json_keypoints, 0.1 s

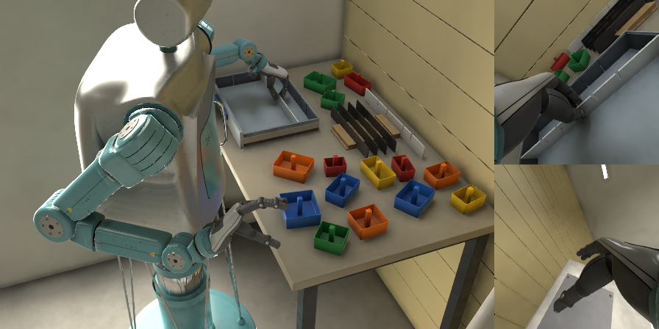R 307 -269 292, 99 0 -10, 10 0 99, 96, tips 15 -12 123, 21 106 124, 4 106 125. L 253 622 42, 4 1 -100, -93 -37 -5, 3, tips 15 -37 125, 21 -56 126, 4 -55 126. Base. Camera 356 -1092 1107, -10 77 -62, 99 10 -3
{"right": {"points": [187.7, -269.8, 304.4, 301.0, -269.5, 234.2, 313.0, -269.3, 349.6], "thumb": [15.0, -12.0, 123.1], "index": [21.2, 105.7, 124.2], "middle": [4.0, 106.4, 125.3]}, "left": {"points": [248.0, 621.2, 162.1, 242.7, 618.1, 41.7, 264.1, 626.7, 42.8], "thumb": [14.7, -37.1, 125.0], "index": [21.0, -55.5, 125.9], "middle": [3.6, -55.0, 125.9]}, "base": [0.0, 0.0, 0.000]}

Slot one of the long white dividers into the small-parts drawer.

{"right": {"index": [21.2, 105.6, 124.3], "middle": [4.0, 106.3, 125.3]}, "left": {"points": [248.0, 621.3, 162.2, 237.5, 616.1, 41.5, 269.3, 628.8, 43.1], "thumb": [14.7, -31.5, 125.0], "index": [21.0, -61.2, 125.9], "middle": [3.6, -61.6, 125.9]}, "base": [0.0, 0.2, 0.000]}
